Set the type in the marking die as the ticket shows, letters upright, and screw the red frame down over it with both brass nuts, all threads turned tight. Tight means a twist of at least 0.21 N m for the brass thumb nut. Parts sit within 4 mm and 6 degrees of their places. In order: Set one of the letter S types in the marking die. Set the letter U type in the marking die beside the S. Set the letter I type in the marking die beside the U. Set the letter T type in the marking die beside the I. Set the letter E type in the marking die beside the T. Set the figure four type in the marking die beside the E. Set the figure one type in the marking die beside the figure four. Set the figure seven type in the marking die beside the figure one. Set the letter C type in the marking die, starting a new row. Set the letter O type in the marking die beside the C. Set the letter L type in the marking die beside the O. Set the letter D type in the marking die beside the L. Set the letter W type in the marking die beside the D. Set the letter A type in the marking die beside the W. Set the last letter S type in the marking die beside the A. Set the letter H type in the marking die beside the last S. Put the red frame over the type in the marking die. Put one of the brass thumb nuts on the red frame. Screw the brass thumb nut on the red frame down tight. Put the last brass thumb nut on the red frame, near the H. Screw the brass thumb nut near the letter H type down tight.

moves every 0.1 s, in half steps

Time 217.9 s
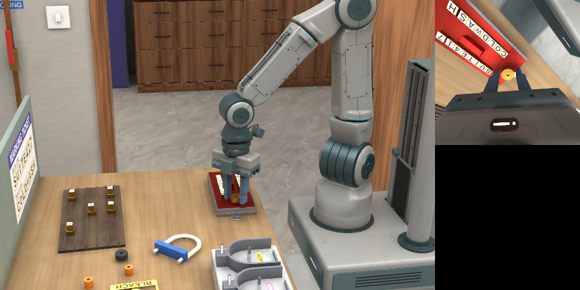C522 R509673581500600500582500443036e573557598

hold
R500498500500490500500
R500500500500448500500e498500508
R500500500500404500500
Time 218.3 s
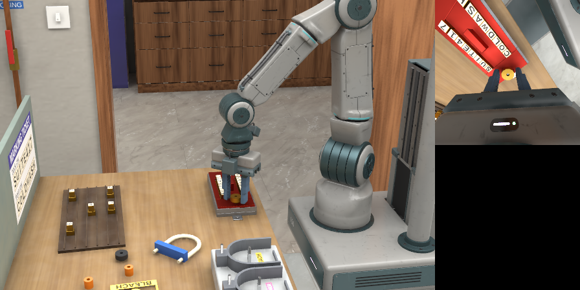C522 R509673581500600500589500455036e573557599

R500500500500378500500
R498500500500374500500
R500500500500374500500
R500500500500374500500
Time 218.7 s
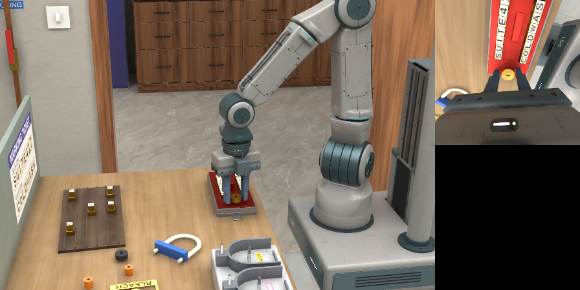C522 R509673581500600500587500549036e573557600

R500500500500372500500e498500510
R500500500500372498500
R500500500500374498500
R500500500500374500500
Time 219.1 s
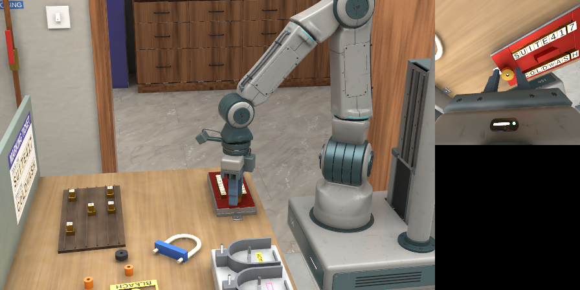C522 R509673581500600500516500599036e572557601

R500500500500374500500e498502514
R500500502500372500500
R500500500500372500500
R500500500500374500500e494502520
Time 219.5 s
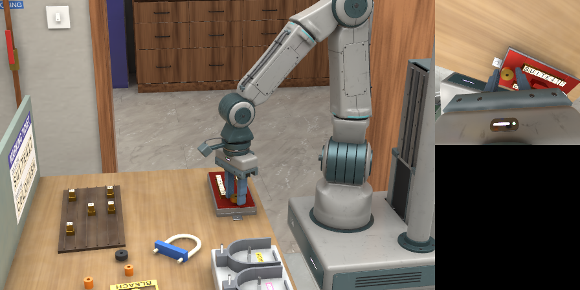C522 R509673581500600500432500574036e572557604

R500500500500374500500
R498500500500374500500e489506538
R500500500500374500500
R500500500500374500500
